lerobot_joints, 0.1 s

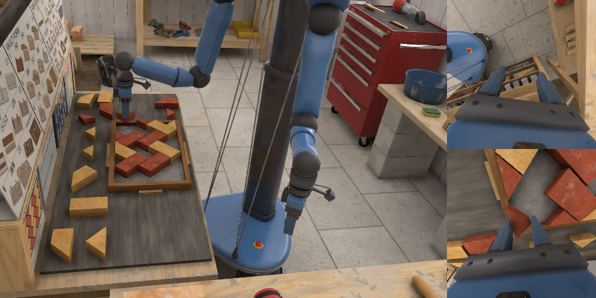R joints 30 6 105 1 -111 10, 416 -404 102, 2 2 -100, 64 77 2, 38. L joints 30 16 90 0 -106 -103, 473 442 91, 0 0 -100, 95 30 0, 66. Torso joints 716. Base. Camera 1415 831 971, -68 -49 -54, -63 77 10
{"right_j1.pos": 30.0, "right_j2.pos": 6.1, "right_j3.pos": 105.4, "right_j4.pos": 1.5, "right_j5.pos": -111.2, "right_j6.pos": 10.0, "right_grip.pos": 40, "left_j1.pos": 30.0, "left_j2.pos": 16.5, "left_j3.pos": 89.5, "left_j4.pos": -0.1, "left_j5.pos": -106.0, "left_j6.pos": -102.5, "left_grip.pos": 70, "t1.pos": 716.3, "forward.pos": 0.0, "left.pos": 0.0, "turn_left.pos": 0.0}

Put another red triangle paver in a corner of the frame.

{"right_j1.pos": 29.9, "right_j2.pos": 5.6, "right_j3.pos": 103.7, "right_j4.pos": 1.2, "right_j5.pos": -109.1, "right_j6.pos": 10.0, "right_grip.pos": 22, "left_j1.pos": 29.9, "left_j2.pos": 16.4, "left_j3.pos": 89.5, "left_j4.pos": -0.1, "left_j5.pos": -106.0, "left_j6.pos": -102.5, "left_grip.pos": 70, "t1.pos": 716.3, "forward.pos": 0.1, "left.pos": 0.1, "turn_left.pos": 0.0}
